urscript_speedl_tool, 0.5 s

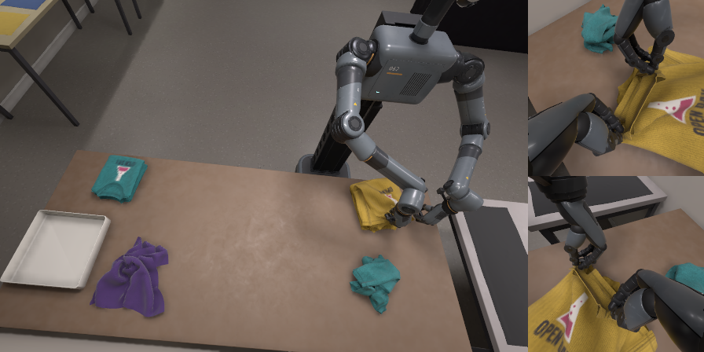R 642 986 400, -5 82 58, 48 52 -70, 0, tips 16 47 120, 24 53 123, 6 58 125, -13 51 121. L 783 1021 424, -7 81 59, 36 -53 77, 0, tips 16 -44 122, 24 -57 125, 6 -56 125, -13 -49 121. Base. Camera 1085, 6 87 49, 100 -7 0

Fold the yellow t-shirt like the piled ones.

speedl(in_tool([-0.041, -0.003, -0.006, -0.04, 0.08, 0.13]), a=5) # right
rq_move(255) # right
set_thumb([0.000, 0.000, 0.000]) # right
set_index([0.000, 0.000, 0.000]) # right
set_middle([0.000, 0.000, 0.000]) # right
set_ring([0.000, 0.000, 0.000]) # right
speedl(in_tool([0.029, -0.034, -0.010, -0.04, -0.07, 0.12]), a=5) # left
rq_move(255) # left
set_thumb([0.000, 0.000, 0.000]) # left
set_index([0.000, 0.000, 0.000]) # left
set_middle([0.000, 0.000, 0.000]) # left
set_ring([0.000, 0.000, 0.000]) # left
set_base([0.000, 0.000, 0.000])
